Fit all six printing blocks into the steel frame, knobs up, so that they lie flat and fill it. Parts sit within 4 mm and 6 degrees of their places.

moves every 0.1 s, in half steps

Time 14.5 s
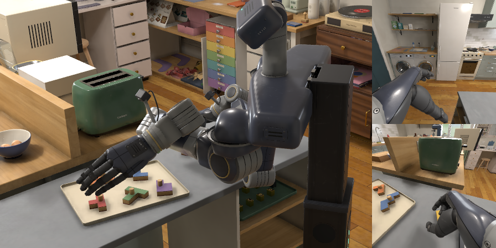C524 R488738746458582461430499572020t515522624i515571626m507543574r490540566l479539559e545741687 L441667559436574521553522582096t515512623i521394624m504394625r487393622l472396602e471672632

R434494413500440498500
R432494414500440498500
R432494412500442500500
R432494412500442500500
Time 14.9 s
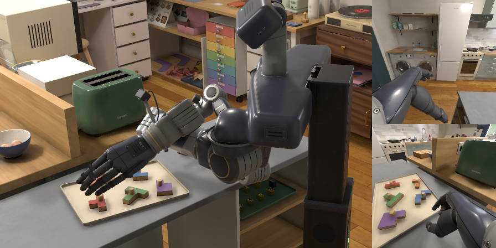C524 R474737726481583447406500534020t515522624i515571626m507543574r490540566l479539559e541740691 L441667559436574521553522582096t515512623i521394624m504394625r487393622l472396602e471672632

R434494411502440500500
R434494411502440500500
R432496410502442502500
R432496410500442502500
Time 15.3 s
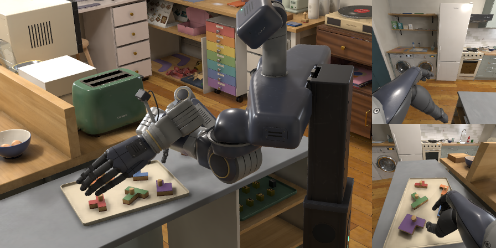C524 R460736707506584445401500489020t515522624i515571626m507543574r490540566l479539559e532736696 L441667559436574521553522582096t515512623i521394624m504394625r487393622l472396602e471672632

R432494410500442500500
R434494407502442500500
R440500415502448502500
R447508428502456502500
